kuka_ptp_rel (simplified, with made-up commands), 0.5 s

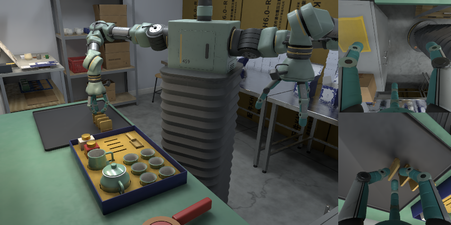R joints 57 97 -85 132 -129 79 137, 249 -449 972, 0 0 -100, 52 86 0, 25, tips 0 -21 147, 18 10 147, -18 11 146. L joints 123 75 -109 117 -118 121 -90, 376 403 1181, 0 0 -100, 0 -100 0, 142, tips 0 82 147, 71 -41 147, -71 -41 147. Torso joints 491. Base. Camera 1157 428 1456, -82 -43 -38, -47 88 0

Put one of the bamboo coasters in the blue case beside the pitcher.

R: PTP_REL {A1 -1.30, A2 -1.05, A3 -1.32, A4 -1.04, A5 -1.15, A6 -2.39, A7 1.58}
R: GRIP(25.9)
R: SET_middle({middle_x -1.0, middle_y 0.0, middle_z 0.0})
L: PTP_REL {A1 0.03, A2 0.05, A3 0.00, A4 0.05, A5 -0.01, A6 0.03, A7 0.00}
